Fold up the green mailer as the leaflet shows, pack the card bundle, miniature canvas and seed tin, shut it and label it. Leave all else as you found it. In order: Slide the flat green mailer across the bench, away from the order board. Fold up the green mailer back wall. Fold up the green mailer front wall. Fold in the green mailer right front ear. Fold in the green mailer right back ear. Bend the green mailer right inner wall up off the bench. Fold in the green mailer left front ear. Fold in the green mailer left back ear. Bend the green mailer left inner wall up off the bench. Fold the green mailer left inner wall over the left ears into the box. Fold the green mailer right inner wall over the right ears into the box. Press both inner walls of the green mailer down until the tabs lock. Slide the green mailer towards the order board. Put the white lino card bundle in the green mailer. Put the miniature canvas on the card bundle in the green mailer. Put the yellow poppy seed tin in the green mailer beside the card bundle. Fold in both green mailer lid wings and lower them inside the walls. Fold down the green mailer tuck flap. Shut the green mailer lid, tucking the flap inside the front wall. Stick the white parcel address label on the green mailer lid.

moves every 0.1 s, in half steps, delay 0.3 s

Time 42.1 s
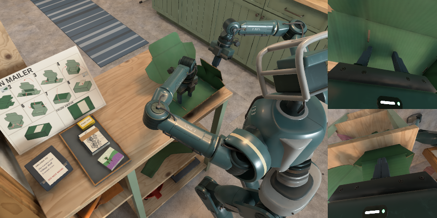C550 R560710485472593476566500425000e649668504 L524730456500600500575500566057e493672387

R557434553518500480500
R522434522519500476500e474446483
R484446486521500476520 L502508500502498498487
R443478449518500480500 L502488498506490494500
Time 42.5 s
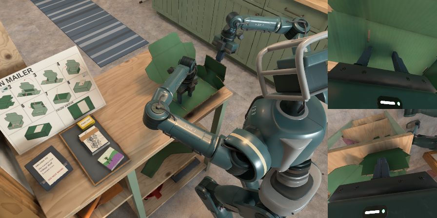C550 R567703492478596482566501425000e652665503 L524730456500600500575500566057e493672387

R418512428512500486540 L498466492510478488465
R410540420508500490533 L479456474513460476500
R416556426508500492540e401494472 L461464455517444464469
R443586449504500496537e434514485 L453474445517436456500
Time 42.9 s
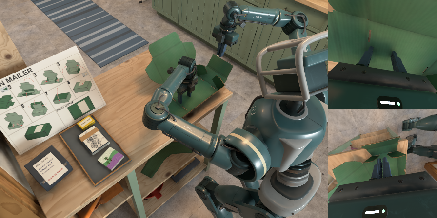C550 R565692490494600495566500425009e641655499 L524729455501600501574499568047e493672386

R469612475502500498540 L455476441515434454480
R492630494500500500539 L465484435505434454500e485528372
R498626498 L472492429497436454500e497522380
R502592500 L476498423491436452500
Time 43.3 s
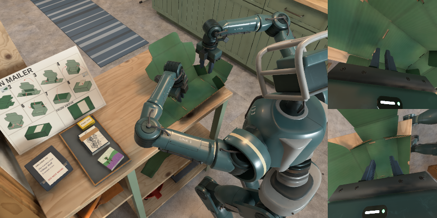C550 R549704476500600500566500425045e621654494 L518722447521596516542476588011e486674367

R500550500 L478500420489436452500
R500522502 L490502416489438452500
R500518500 L506508412487440452500
R500520500 L536518413485450456500
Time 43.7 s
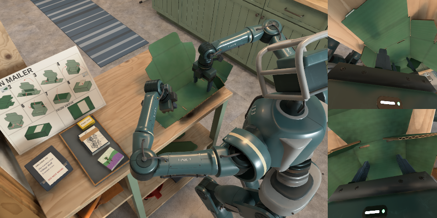C550 R548729475501600500567500425081e618664497 L511719433540586531488471595000e485680341

L560524421485462464500
L549518449492478478500
L520508482496492490500
hold
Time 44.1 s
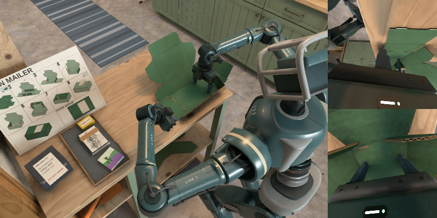C550 R548730475500600500566500425084e618665497 L513721415551574544443491581000e492685316

L498502502
hold
hold
hold
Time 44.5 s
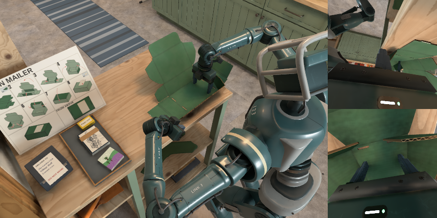C550 R548730475500600500566500425084e618665497 L519723408553571547434500575000e497687308

hold
L496500502
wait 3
L516498522
L531496541
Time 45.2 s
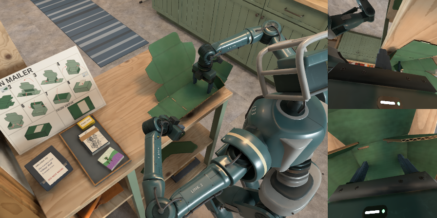C550 R548730475500600500566500425084e618665497 L519723408554571546434500575000e497687308

L529498547
L517502544
L495506546
L477506549e479492546
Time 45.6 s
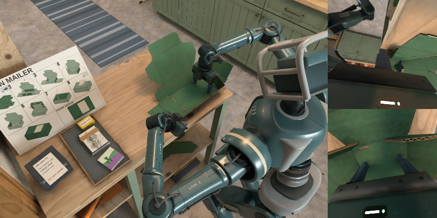C550 R548730475500600500566500425084e618665497 L523722413553571546435500576000e495687312

L467502551e481488546
L467496551
L477496553498500500500
L489494552496500498500
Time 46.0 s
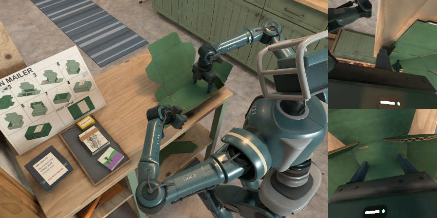C550 R548730475500600500566500425084e618665497 L522723423554571546435500576000e490686321

L503496550492498500500
L513496548490498504500
L523500546488500506500
L531506539488500504500
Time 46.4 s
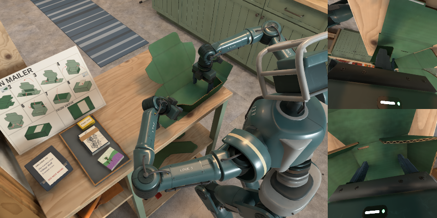C550 R548730475500600500566500425084e618665497 L518722433554571544435503576000e486684332

L535512529490500504500
L534516521494500506500
L532520513496500504500
L528520507
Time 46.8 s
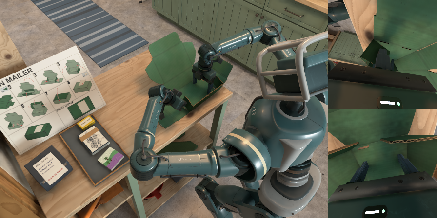C550 R548730475500600500566500425084e618665497 L524722442552577538434506575000e484681345

L516514502
L498504502
L452488505504500502500
L408476504508500502500
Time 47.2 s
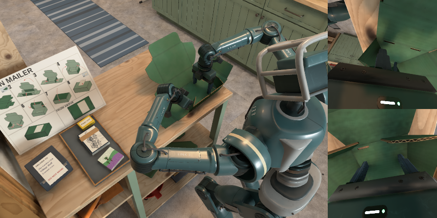C550 R548730475500600500566500425084e618665497 L530725444550579536434507575000e484680351

L388472488512500498500
L387474474514500494500e503512452
L385482477514500492500e503508464
L386494491512500492500
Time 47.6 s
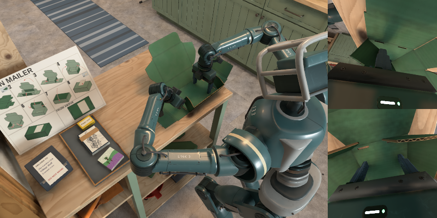C550 R548730475500600500566500425084e618665497 L518722444549578539434503575000e484681349

L390510518
L399518548
L416526574
L434530583
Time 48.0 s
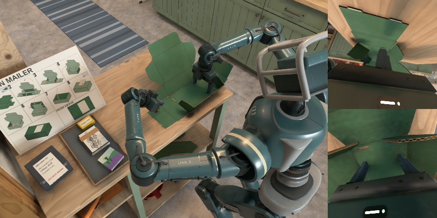C550 R548730475500600500566500425084e618665497 L494719440553571546434500575000e484683342

L461522561
L485510528
L496502508
hold
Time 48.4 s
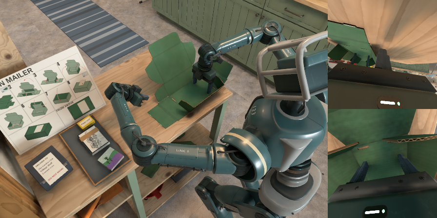C550 R548730475500600500566500425084e618665497 L478724454554571546435501576000e484686360

hold
hold
hold
hold
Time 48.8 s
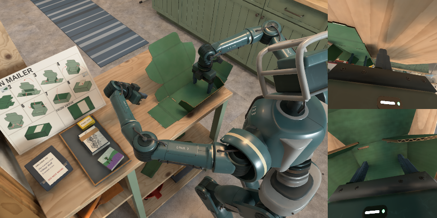C550 R548730475500600500566500425084e618665497 L477725456553571546434500576000e484686365

L523504524
L543506543
L553504541e504494514
L546500517
L542498491
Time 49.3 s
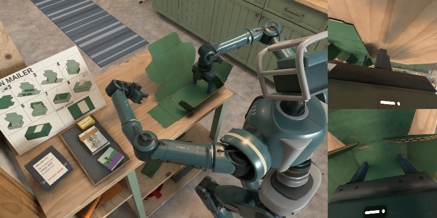C550 R548730475500600500566500425084e618665497 L481725459553571546435500576000e484686365

L541496471
L541490463
L543486465
L545488473500502500500
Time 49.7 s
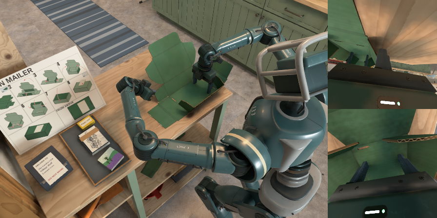C550 R548730475500600500566500425084e618665497 L490725461553571546434500575000e484685365

L548488485
L548488499498500504500
L548490509494500510500
L546496521494500512500
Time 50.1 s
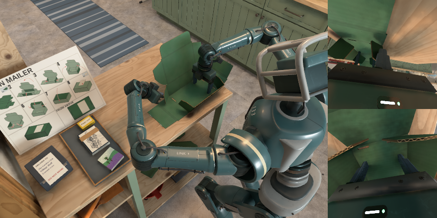C550 R548730475500600500566500425084e618665497 L499722454553571546434499576000e483684355

L543504527496500510500e503480532
L535512531496500508500e505480538
L527518531494500506500
L519522530
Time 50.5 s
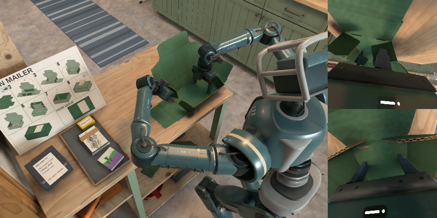C550 R548730475500600500566500425084e618665497 L509720456547576545434497575000e484681356

L511522526
L504516516
L500504500
L491482456498500498500
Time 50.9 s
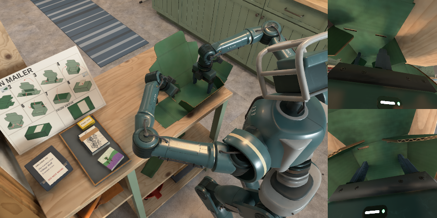C550 R548730475500600500566500425084e618665497 L515723462545579542434497575000e485678364

L480466416496500500500
L462470401486500510500
L446484405475500525500
L436498417465500537500
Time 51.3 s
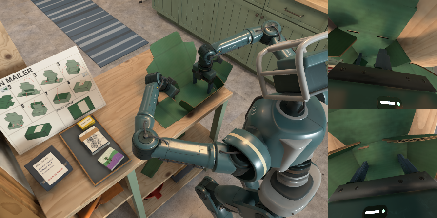C550 R548730475500600500566500425084e618665497 L514722458545579542434498575000e484679362

L430504428463500541500e508458492
L428506432461500543500
L428510432461500543500
L431536436469500535500
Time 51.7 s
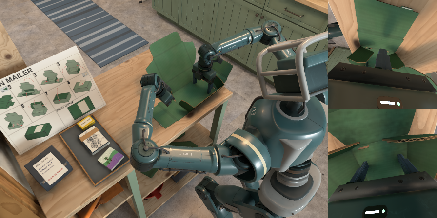C550 R548730475500600500566500425084e618665497 L503719439529592526434499575000e485674350

L437560445479500524500
L459560465488500512500
L486542488
L498524500
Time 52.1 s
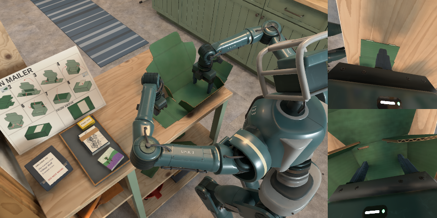C550 R548730475500600500566500425084e618665497 L489723425503600504435499576000e486669349

L498512502
hold
hold
L504504502500498500500
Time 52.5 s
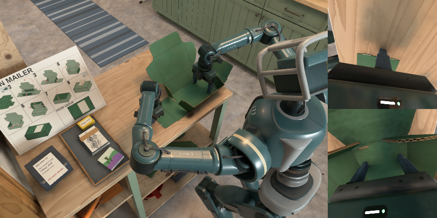C550 R548730475500600500566500425084e618665497 L486730422499600500435499576000e485672347

L510504504500496500500
L516504508
L516504512
L514502512
L510502510
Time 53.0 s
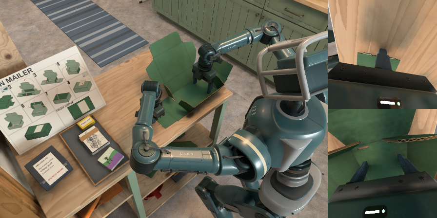C550 R548730475500600500566500425084e618665497 L487730422499600500433499575000e485672347

L510498512
L512492512502502496500
L512484512508502490500
L512476514514502486500e502496484
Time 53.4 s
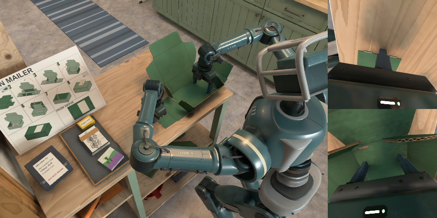C550 R548730475501600500566500425084e618665497 L488730423498600499433499574000e485671348

L514474514518502480500e502500478
L516470516520502478500e501504474
L508474510519500476500
L510474512520500478500
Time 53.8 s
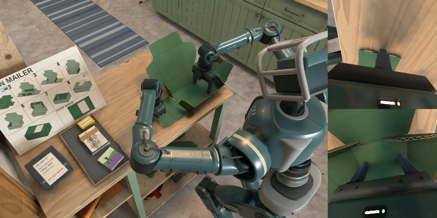C550 R548730475501600500567500425084e619665497 L489727424504600505434499575000e485671347

L514476516518500480500
L516476518514500484500
L516480518510500488500
L518486518508500492500
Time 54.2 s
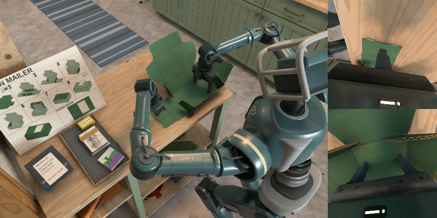C550 R548730475500600500567500425084e618665497 L492721426520596518434500575000e485672342

L520500520504500494500
L525510523
L531502529
L535488533
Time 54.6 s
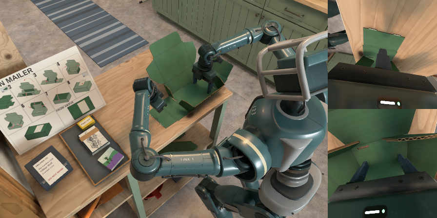C550 R548730475500600500567500425084e618665497 L496717430527593525434499575000e485673341

L537476535
L537472535e505472534
L537474535e505476534
L535480533e505480534
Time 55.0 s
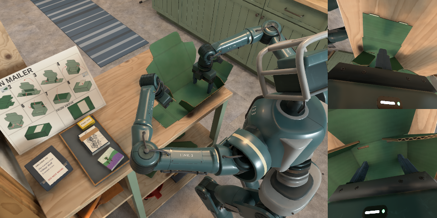C550 R548730475500600500567500425084e618665497 L503717436528593525434500575000e485672347

L533484531
L531488529
L529494525
L518498518
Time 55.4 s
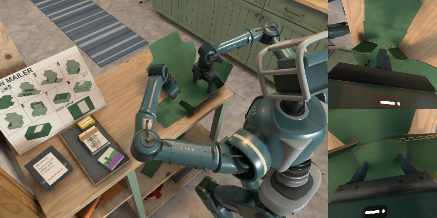C550 R548730475500600500567500425084e618665497 L511711443528593525434500575000e486667354

L480490486502508504500
L443482455506518508500
L433482445518536508500
L447492457528554507500
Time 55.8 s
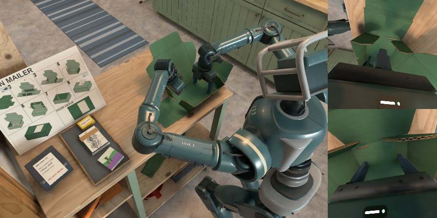C550 R548730475500600500567500425084e618665497 L516710447528593525434500575000e487665360

L459498469534564509500
L465500477536566509510e499528456
L466502481536564511507
L464506485536562513509
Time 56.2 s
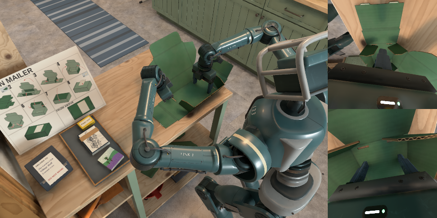C550 R548730475500600500567500425084e618665497 L504706437530590530459484590000e485670348

L462510489538562515500
R498514500 L458512493538562515508
R500484500 L456514497540560517500
R500448500 L456520499540558519516
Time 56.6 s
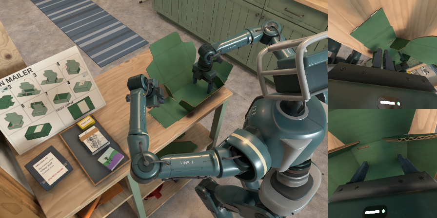C550 R548730475500600500567500425084e618665497 L497707433539584538504458591008e485676340

R500418502 L468534501538550515500
R506412504500500502510 L480544504532542511500e498522502
R520424518 L488536506520526508500e500512500
R537438533500500500516 L496516504
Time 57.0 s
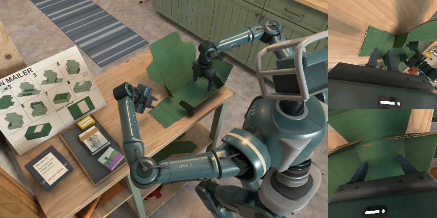C550 R548723475500600500567500425084e619663497 L488710432546577543544438565029e485682338

R551454545
R553466549
R537484531
R514496514
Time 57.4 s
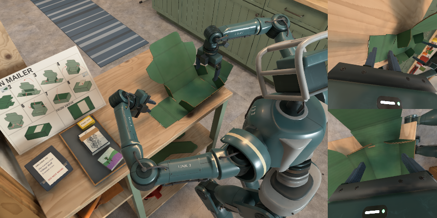C550 R553708480500600500567500425106e625657496 L486716433550574545555433549031e485685338

R502500502
hold
hold
hold
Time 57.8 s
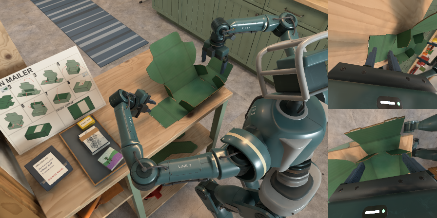C550 R559705485500600500567500425106e633657498 L486716433550574545555433549031e485685338

hold
L502502498
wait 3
R469514475500500500486e468494491 L502506490480476500493
R443532449500500500478e438496483 L506512478460452503486
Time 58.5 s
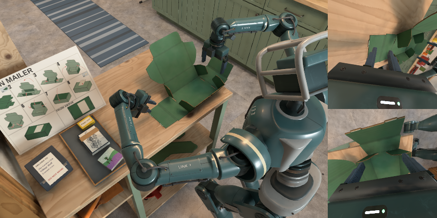C550 R559705485500600500567500425106e633657498 L486716432550574545555433550031e485685338

R439554445 L505514470452440503500
R455574461 L505514470452438503494
R476590479 L505516474452434503500
R490594492 L503518476454434503497
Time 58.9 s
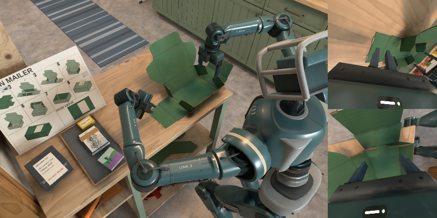C550 R552709479500600500567500425086e627656497 L487718429540582540543445571017e485683336

R498570500 L502518480460432505500
R500542500 L500520484464430507500
R500522500 L498522488468428509500
R502516500 L496524492470426511493e499478528
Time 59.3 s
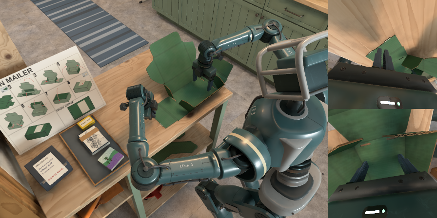C550 R547728475500600500567500425084e618665497 L488721423520595523498477597007e485678337

R502518500 L494524494472426511500
L494524494474430511500
L496528496484456506500
L498530500494482502500
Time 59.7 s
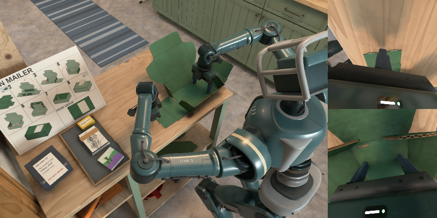C550 R547730475500600500567500425083e618666497 L487726421505599509455494589000e485676340

L500522502
L500510502
L500510502500502500500
hold
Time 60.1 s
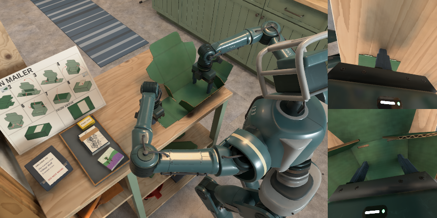C550 R547730475500600500567500425083e618666497 L486731421500600500433499574000e485675345

hold
L504508508
L508506512
L512506516
L514506516
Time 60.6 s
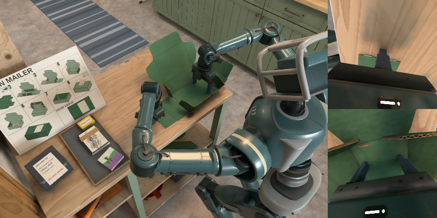C550 R547730475500600500567500425083e618666497 L486730421499600500433499574000e485675346

L512506512
L508506510
hold
hold
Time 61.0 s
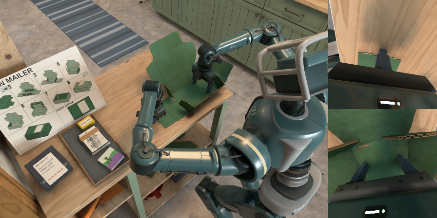C550 R547730475500600500567500425083e618666497 L488730422499600500433499575000e485674347

L506502506
L506500506
L506496508
L506490508
L508484508504502494500
L508482508508502492500
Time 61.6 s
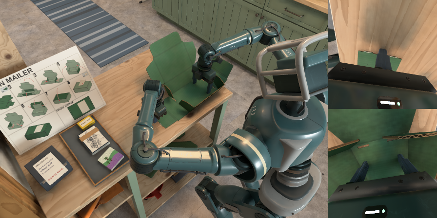C550 R547730475500600500567500425083e618666497 L488730423499600500433499574000e485674348

R500518500 L508486508508502492500
hold
hold
hold
